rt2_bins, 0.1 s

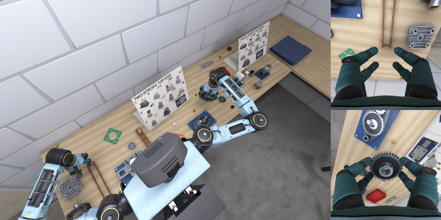R 282 -529 205, 1 -1 -100, 83 56 0, 55, tips 19 -35 130, 19 36 131, -19 36 131, -19 -36 131. L 361 309 181, 0 0 -100, -6 100 0, 31, tips 18 24 131, 19 -23 131, -19 -24 131, -19 24 131. Base. Camera 19 59 1068, 35 -31 -88, -60 -80 4

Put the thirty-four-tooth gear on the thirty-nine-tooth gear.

0 128 128 128 128 128 128 164 128 128 128 128 128 128 128 128 128 128 128 128 128 128 128 128 128 128 183 128 128 128 128 128 128 128 128 128 128 128 128 128 146 128
